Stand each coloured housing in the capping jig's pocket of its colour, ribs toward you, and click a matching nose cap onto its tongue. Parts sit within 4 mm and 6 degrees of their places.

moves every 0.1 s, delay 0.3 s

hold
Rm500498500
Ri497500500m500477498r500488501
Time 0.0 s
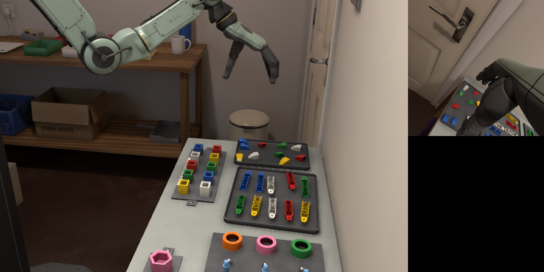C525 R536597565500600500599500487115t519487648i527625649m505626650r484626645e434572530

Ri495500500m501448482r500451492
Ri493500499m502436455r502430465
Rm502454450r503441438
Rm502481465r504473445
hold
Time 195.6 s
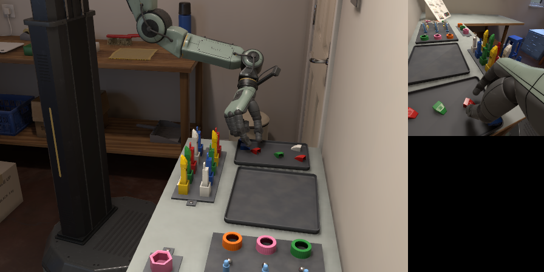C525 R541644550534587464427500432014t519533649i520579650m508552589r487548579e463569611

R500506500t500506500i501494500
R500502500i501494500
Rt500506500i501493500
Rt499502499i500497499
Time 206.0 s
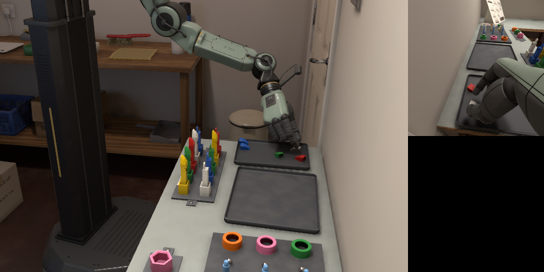C525 R573642550550586486473500404013t519534648i521579650m508553589r487548579e470565607

R498499496500478504500
R498498496499479504500
R498499496499480504500
R499499497499480504500
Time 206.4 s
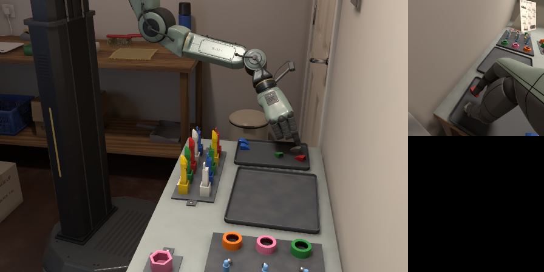C525 R572640549544590503507500400013t519534648i521579650m508553589r487548579e462569605

R499499497499480503500
R498499497498479503500
R498499497498479503500
R499499497498479503500
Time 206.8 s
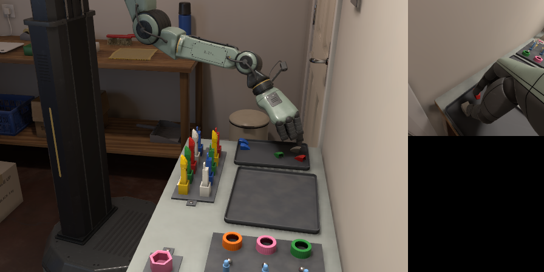C525 R571640548536592514537500407013t519534648i521579650m508553589r487548579e460569602

R499499497497478504500
R498499498496477505500
R498498498495477504500
R498499499493475505500
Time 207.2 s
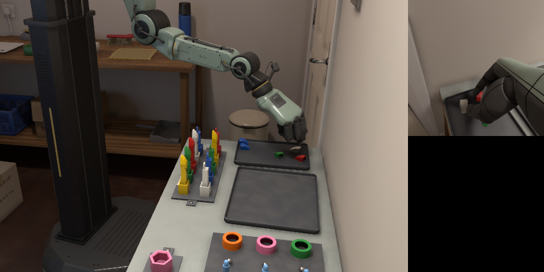C525 R570639547525594521565500424013t519534648i521579650m508553589r487548579e461568597

R498499498491473506500
R497498499488472506500
R496498500484470505500
R494499501479471504500
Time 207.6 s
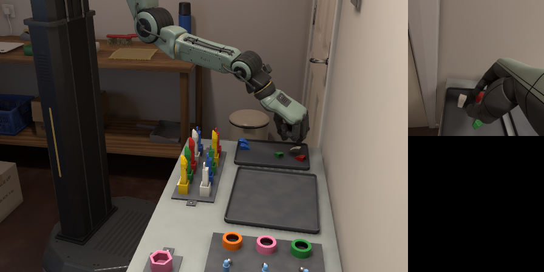C525 R569639546510598518588499453013t519534648i521579650m508553589r487548579e465564592

R493499501475473502500
R492500503473477500500
R491501503470481497500
R490503502468483495500
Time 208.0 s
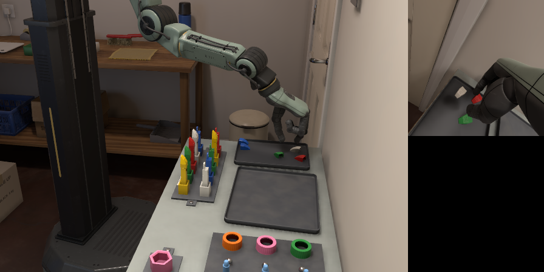C525 R566638545500600492600499496013t519534648i521579650m508553589r487548579e464565593

R489503501468484493500
R490503501473486492500
R493504500480489493500
R495504499486492494500
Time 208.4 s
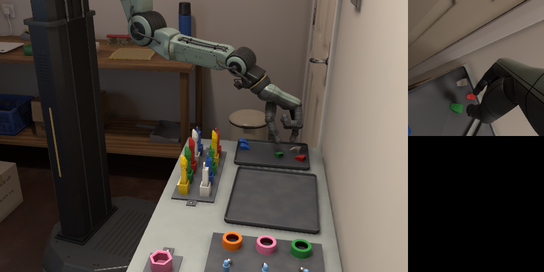C525 R563638544514585449597499526013t519534648i521579650m508553589r487548579e451572604

R495505499488493495500
R496507500490493496500
R496511500494494497500
R498511499497496498500
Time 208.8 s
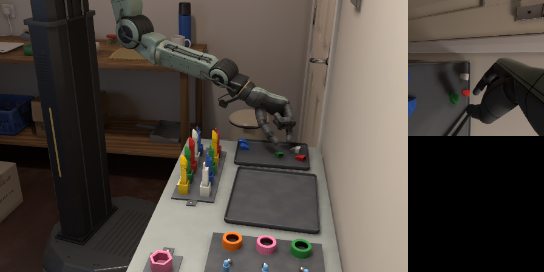C525 R561639543532565431591499541013t519534648i521579650m508553589r487548579e444574608

R499506499498498499500
hold
hold
R500500500
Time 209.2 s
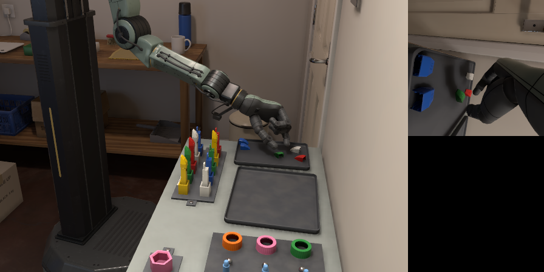C525 R560643543540558428588499548013t519534648i521579650m508553589r487548579e443574608

hold
hold
R500504500
R500508500500501500500
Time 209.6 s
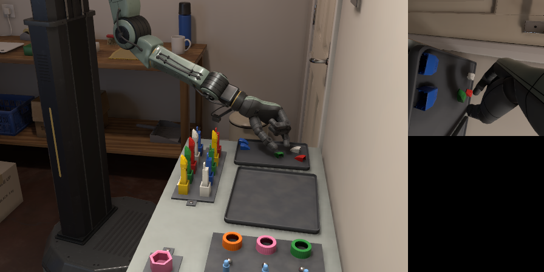C525 R559643543540557428588500548013t519534648i521579650m508553589r487548579e443574608

R501510500
R501511500
R500510499
R500507500500501500500t500501500i500499500
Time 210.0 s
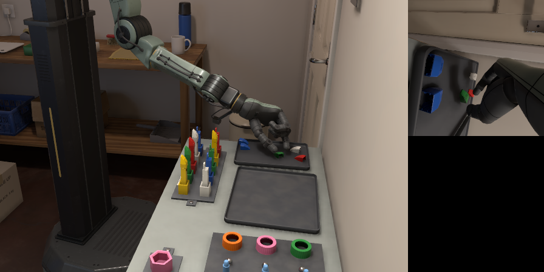C525 R560646543539557428588500547013t519534648i521579650m508553589r487548579e445574607

R500504500t500504500i500495500
R500502500
Rt500503500i500495500
Rt500500501
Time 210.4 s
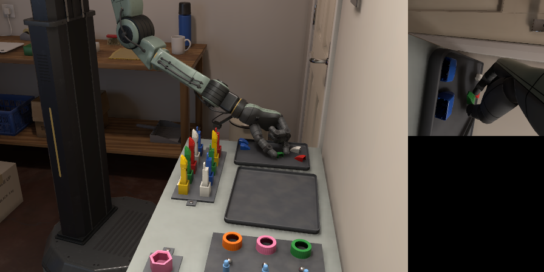C525 R560649542538557427588500547011t519535648i521577650m508553589r487548579e446573606

Rt501502499i501497499
Rt501507498i501494498m500500497r500500497
Rt501510497i501491497m500500496r500500496
hold
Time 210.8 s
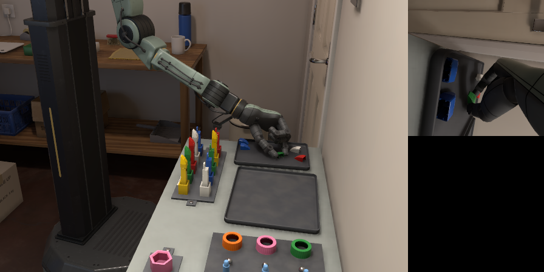C525 R560649542538557427588500547008t519536649i521574650m508553589r487548579e447573606

R499496500501499501500t501509498m500500496r500500497
R498488499501498501500m500500496r500500497
R494481496503496501500m500500496r500500497
R488478492506493504500m500500496r500501497
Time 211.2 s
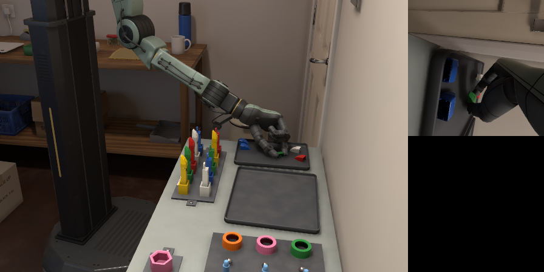C525 R560649543539558428588500547006t519538648i521573650m508553585r487548575e446574606

R483479490508490506500m500500496r500501497
R482480489509488506500
R480481487509488506500m500501497r500501497
R477482484509487508500
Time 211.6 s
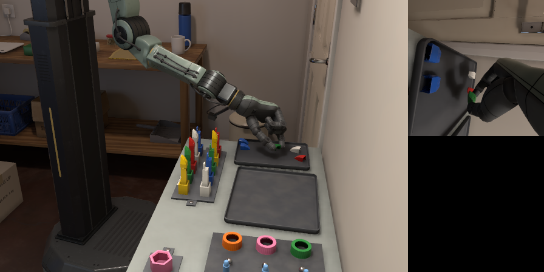C525 R555640540542565437583501556006t519538648i521573650m508553579r487549571e442574606

R475483484510487509500
R474482483510486509500m500500499r499502499
R471482481509485510500
R468482480509484512500
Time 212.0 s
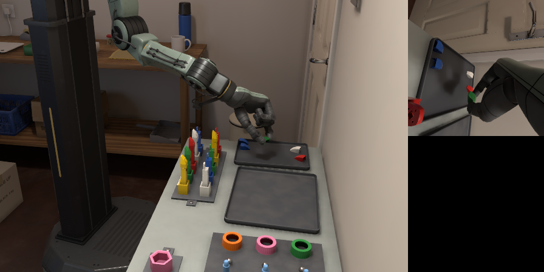C525 R545633535545578456570500571006t519538648i521573650m508554576r487550568e443573599

R466482479509483514500
R463481476509481516500
R461480475509480517500
R463486477508481518500
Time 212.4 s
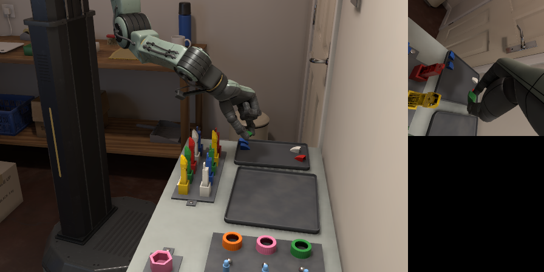C525 R530625527539589477551500586006t519538648i521573650m509554576r486552568e449567583

R466494479506481517500
R474501485504485513500
R484507491502491509500
R493506496501496505500
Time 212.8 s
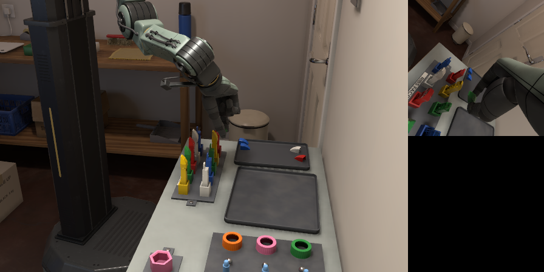C525 R513621518519598496523500597006t519538648i521573650m509554576r486552568e457554563

R498501499
hold
hold
R501502501499500503500
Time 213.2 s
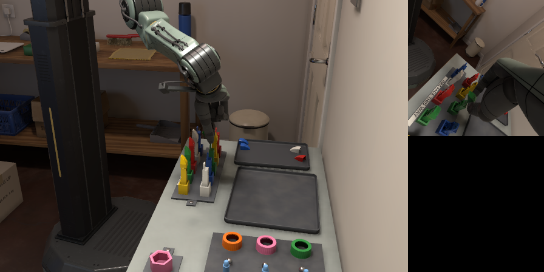C525 R508623515511599499515499599006t519538648i521573650m509554576r486552568e460548558

R501504501499499505500t502514496i502486496m500500501
R501507500499499504500t503518494i503482494
R502510500499500502500t503519494
R502511500i503481494m500500499
R502510499
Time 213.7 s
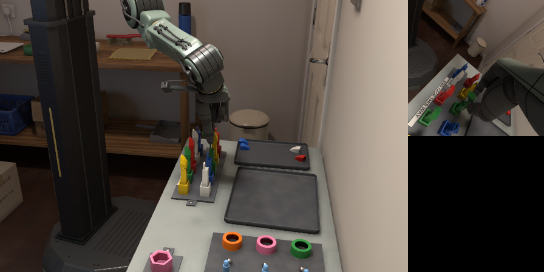C525 R508624516507600498514501599006t519539648i521573650m509554576r486552568e462547557

R503509499500500500500
R503509500
R502510501
R501507500
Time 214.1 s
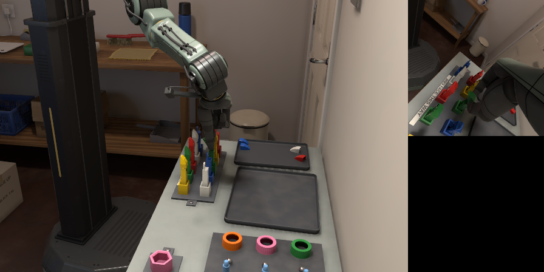C525 R508629515506600498515501599005t519539648i521573650m509554576r486552568e464543555

hold
R500501500
hold
hold
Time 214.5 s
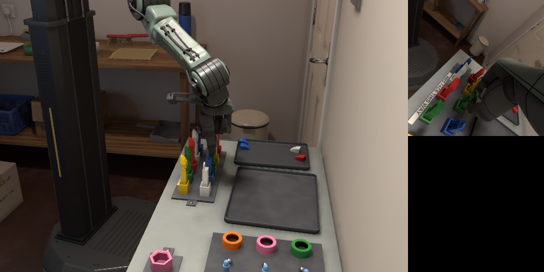C525 R509632515505600498515501599005t520539648i521572650m509554575r486552568e465541553

R500500499500500499500t501514496i502486495
R499500499499500498500t501505499i501495499
Rt500499500i500501500
R500500501500500499500
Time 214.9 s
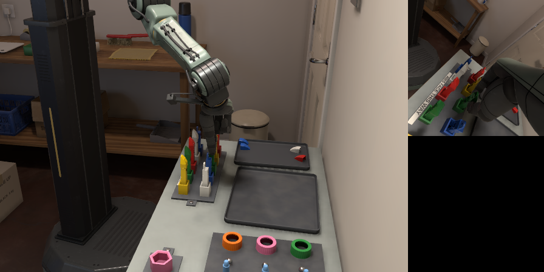C525 R509632515505600498515501599005t520539648i521572650m509554575r486552568e465541553

Rt500499500i500501500
R500500500
Rt500497500i499502500
R500498500i499503500
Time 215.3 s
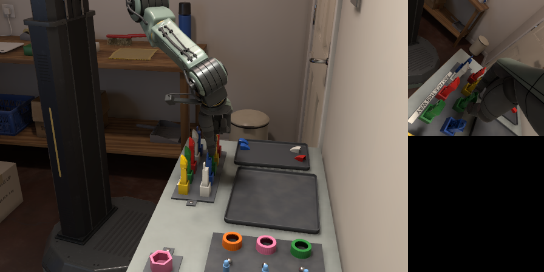C525 R509632515508600498515501599008t520537648i521574650m509554575r486552568e464543554

R501491500500500501500
R503483501i500503500m500499506r500498505
R509478505500502498500m500499505r501497508
R514477509499503494500m499499509r501497508
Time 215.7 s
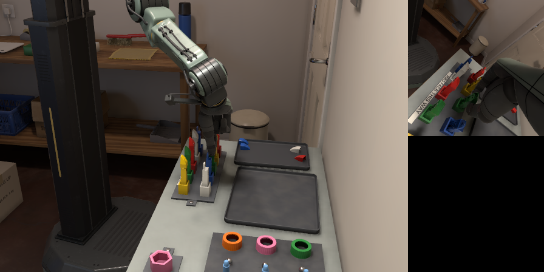C525 R509631515507600498515501599012t520534648i521577650m509554575r486552568e464544555

R519478512499504492500m499500505r500499506
R533489520499507491500r500500504
R547501526498509490500m500500503r500500503
R552513529498510491500
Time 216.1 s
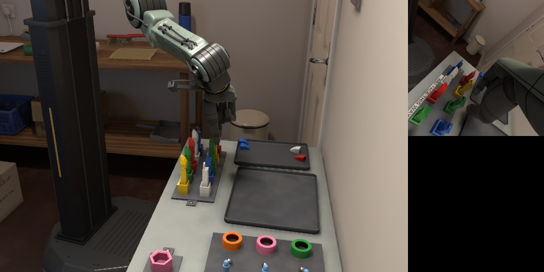C525 R514621518513599496518502598013t520534648i521579650m508552583r487549576e461551562

R552522529498509491500m500500503
R550526529496507488500m500500503
R548526529494506483500
R547527530492504478500
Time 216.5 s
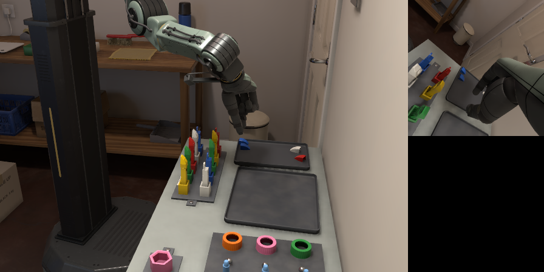C525 R535623529524597491531501595013t520534648i521579650m508552587r487549579e464556571

R547526530491502476500
R545523528491503478500
R541520524492504482500
R529517518495503488500
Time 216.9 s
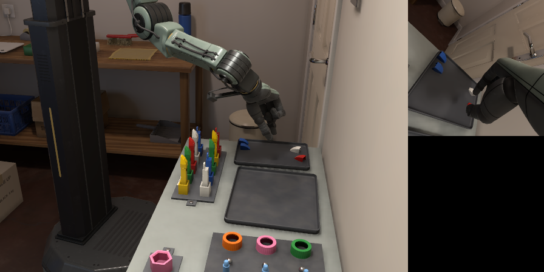C525 R557634541547586480538501593013t520534648i521579650m508552589r487549579e463562582

R516512510497502493500
R507506504
hold
R500501501500500499500
